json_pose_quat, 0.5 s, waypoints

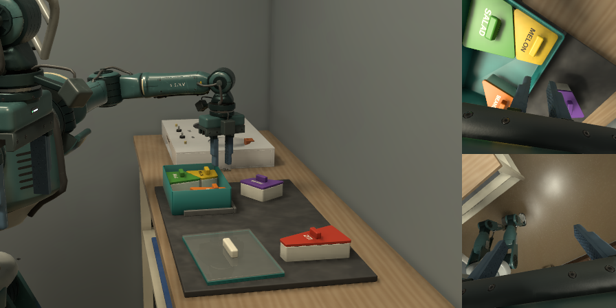R 291 -442 335, 0 0 -100, 0 -100 0, 110. L 366 558 105, 0 -1 -100, 81 59 -1, 27. Base. Camera 643 -1170 603, -14 95 -26, 99 15 0
{"right": {"position": [0.291, -0.442, 0.335], "rotation": [0.000, 1.000, 0.000, 0.000], "gripper": 0.110}, "left": {"position": [0.366, 0.558, 0.105], "rotation": [0.000, 0.454, 0.891, -0.003], "gripper": 0.027}, "base": [0.000, 0.000, 0.000]}

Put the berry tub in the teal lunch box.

{"right": {"position": [0.291, -0.442, 0.334]}, "left": {"position": [0.471, 0.557, 0.101], "rotation": [-0.001, 0.326, 0.946, 0.001]}}
